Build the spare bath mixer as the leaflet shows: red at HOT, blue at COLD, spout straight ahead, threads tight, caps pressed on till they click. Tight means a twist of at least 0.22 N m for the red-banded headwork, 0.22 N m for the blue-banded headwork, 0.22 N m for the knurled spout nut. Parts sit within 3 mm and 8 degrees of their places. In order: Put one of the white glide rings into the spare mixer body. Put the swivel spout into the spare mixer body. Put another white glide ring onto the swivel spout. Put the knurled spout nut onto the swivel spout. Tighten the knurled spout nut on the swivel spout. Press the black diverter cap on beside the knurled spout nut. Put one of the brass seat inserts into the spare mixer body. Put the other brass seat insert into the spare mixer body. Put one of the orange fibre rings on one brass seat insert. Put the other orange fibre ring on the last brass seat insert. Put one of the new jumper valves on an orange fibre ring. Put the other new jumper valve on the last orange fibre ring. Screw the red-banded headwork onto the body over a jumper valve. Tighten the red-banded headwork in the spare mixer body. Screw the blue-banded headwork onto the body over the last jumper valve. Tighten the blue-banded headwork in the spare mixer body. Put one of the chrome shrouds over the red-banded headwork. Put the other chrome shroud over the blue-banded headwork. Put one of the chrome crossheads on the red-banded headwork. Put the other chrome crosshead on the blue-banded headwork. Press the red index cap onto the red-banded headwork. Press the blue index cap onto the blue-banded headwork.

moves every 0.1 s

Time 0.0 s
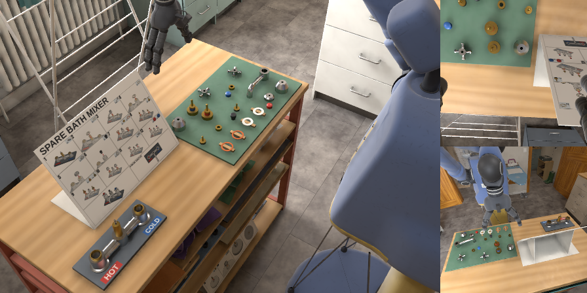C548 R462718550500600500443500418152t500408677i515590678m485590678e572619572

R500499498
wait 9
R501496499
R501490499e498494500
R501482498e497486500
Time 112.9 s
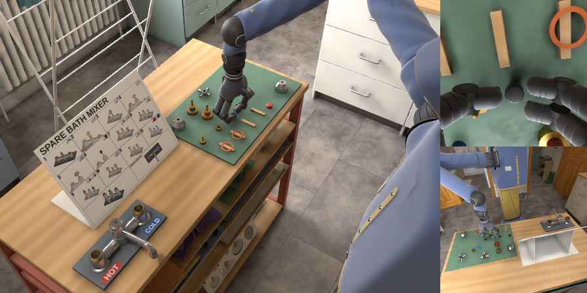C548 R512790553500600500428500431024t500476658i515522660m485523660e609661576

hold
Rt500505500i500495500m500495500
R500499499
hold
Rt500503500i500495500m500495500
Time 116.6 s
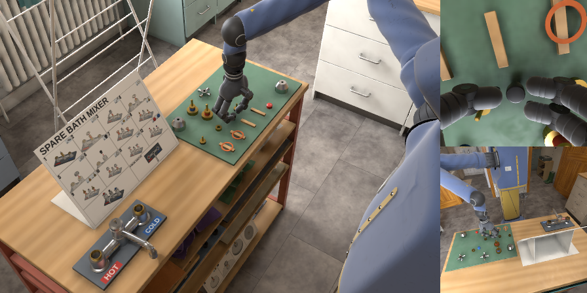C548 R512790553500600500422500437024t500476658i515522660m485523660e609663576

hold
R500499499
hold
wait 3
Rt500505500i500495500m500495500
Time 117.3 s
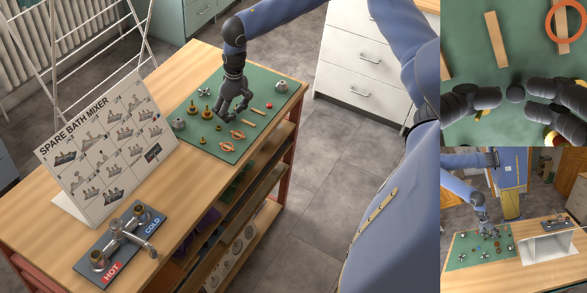C548 R512790553500600500422500437024t500476658i515522660m485523660e609663576

hold
Rt500505500i500495500m500495500
Rt500503500i500495500m500495500
Rt500503500i500495500m500495500
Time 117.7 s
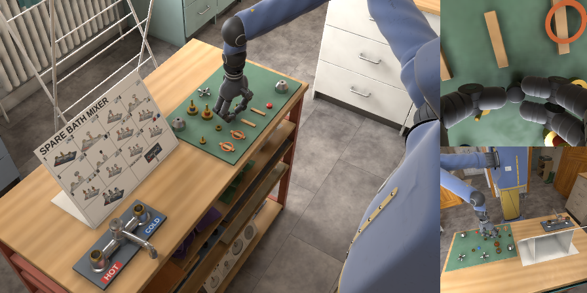C548 R512790553500600500422500437012t500482658i515516660m485517660e609663576

Rt500503500i500495500m500495500
Rt500503500i500495500m500495500
R500499499t500500499i500499499m500499499
Rt500502498i500497498m500498498
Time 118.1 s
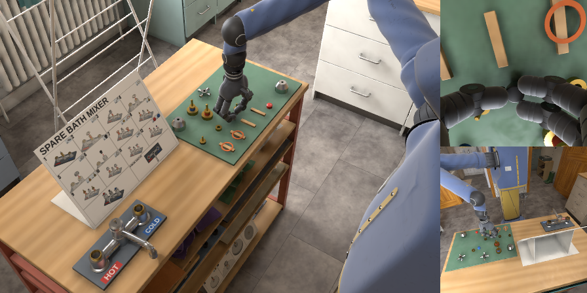C548 R512790553500600500422500437009t500483659i515514661m485514661e609663576

Rt500504497i500496497m500497497
R499493497e499496499
R498482495t500505498m500496498e499491498
R491472485e491487495
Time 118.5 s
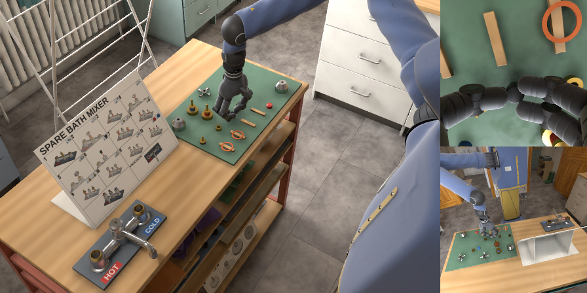C548 R511787552500600500422500437009t500483658i515514660m485514660e609661576

R481468469e479486492
R472470455i500495498e466486488
R467474447e457485484
R466478446i500495497m500495498e454486481
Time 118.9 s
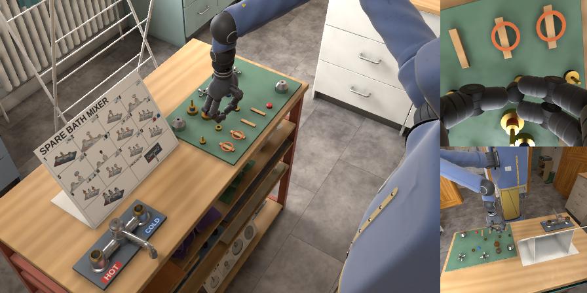C548 R501776536500600500422500437009t500483658i515514661m485514660e597654571

R465480445e453488479
R465481445e453492478
R465482444e453492476
R465483444e453492473
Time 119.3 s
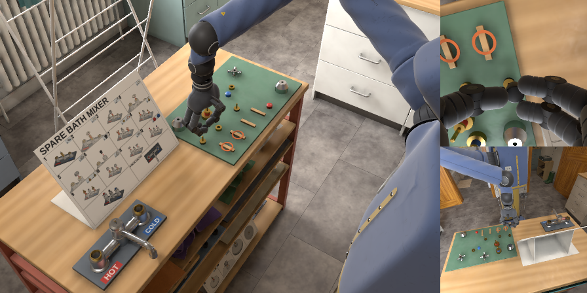C548 R485768514500600500422500437008t500483658i515514661m485514660e576648561

R465485444e454493471
R465485444e455495469
R465486444e455496466
R464486443e455495463
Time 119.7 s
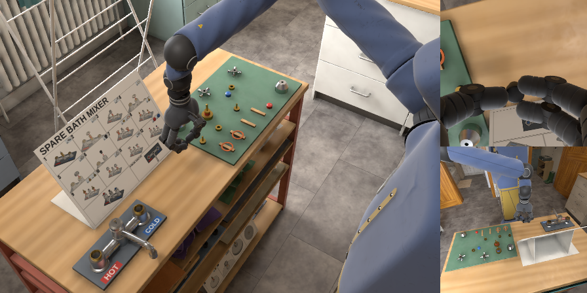C548 R470762490500600500422500437008t500483658i515514661m485514660e556644547

R465487444e457483455
R465488443e459481452
R465488443500500501500e461489453
R464490443e462499455
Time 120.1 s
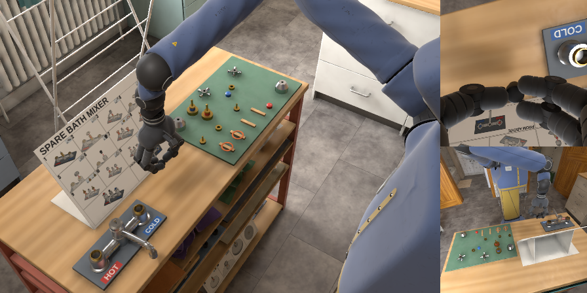C548 R455757467501600500422501437008t500483658i515514661m485514660e538637528

R464491444e463502453
R464492443e464504451
R464493443e465505448
R465497445e467508448
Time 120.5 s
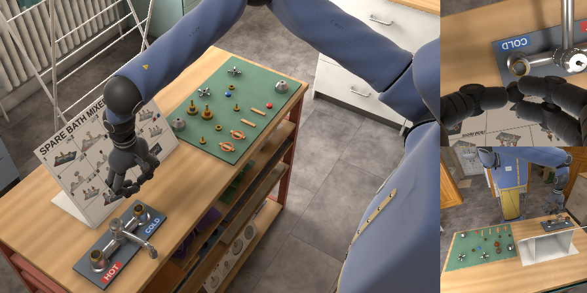C548 R439755444501600500422501437008t500483658i515514661m485514660e523638506

R467502447e470510448
R475508458e476514459
R485514474
R494513489
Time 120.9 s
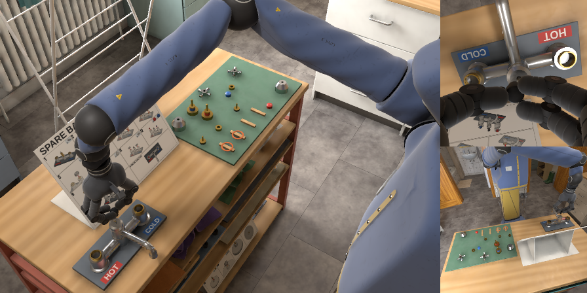C548 R428758426501600500422501437008t500483658i515514661m485514660e513642489

R499507497
hold
hold
hold
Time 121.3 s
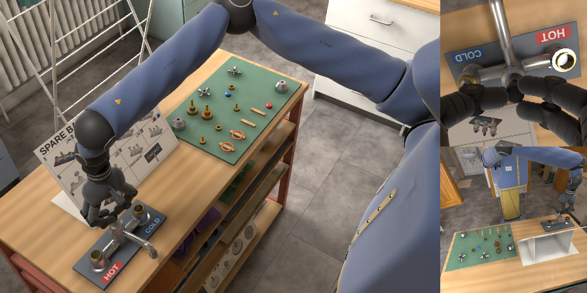C548 R427760426500600500422500437008t500483658i515514661m485514660e512644489

hold
hold
R500500499499501501500
R500500500498501502500
R501502500
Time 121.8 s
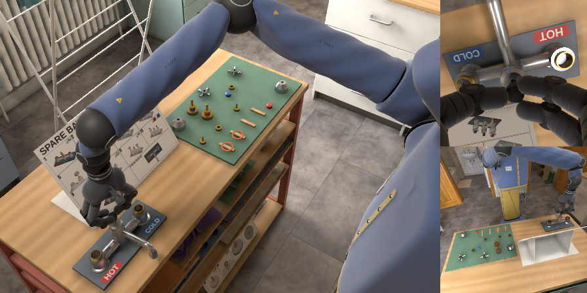C548 R427760426499600498422498438008t500483658i515514661m485514660e512644491

R502503499
R501503498
R500503499
R500503499
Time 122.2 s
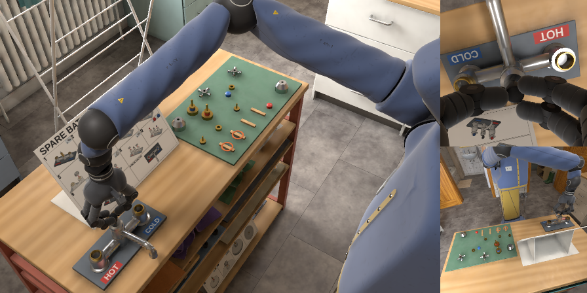C548 R427762426498600498422497438008t500483658i515514661m485514660e512645492

R501503499
R501503499
R501503499
R500504499
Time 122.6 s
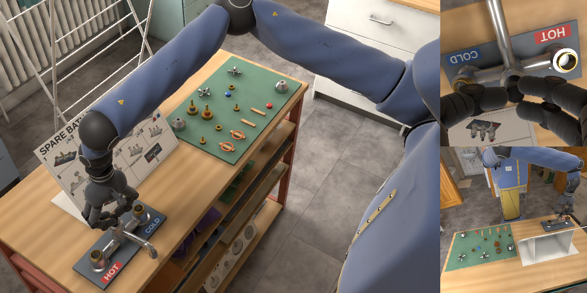C548 R427763426498600498422497438009t500483658i515514660m485514660e512646492

R500505499
R501507499
R501507499
R500499499
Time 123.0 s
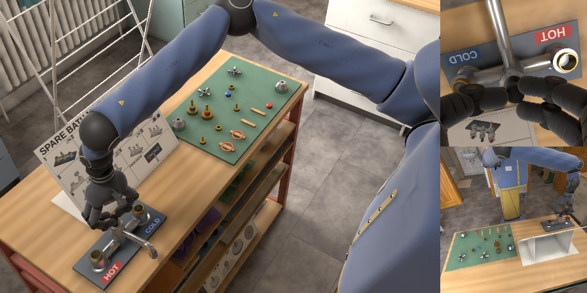C548 R427764426498600498422497438009t500483658i515514660m485514660e512647492

R500499499
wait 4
Rm500496498
R501499499t500502499i500498499m500498499
Rt500499500i500501500m500501500
Rt500498500i500502500m500502500
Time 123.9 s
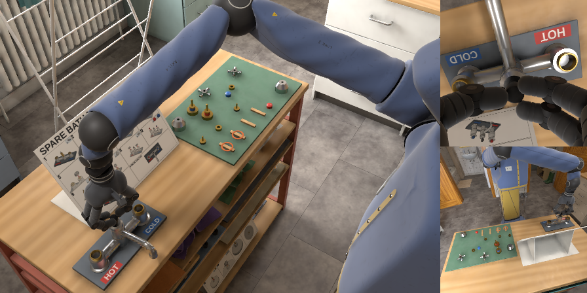C548 R427764426498600498422497438009t500482658i515514660m485514660e512647492

Rt500496500i500503500m500503500
R500498499t500495500i500505500m500505500
Rt500494500i500509500m500509500
R501496499
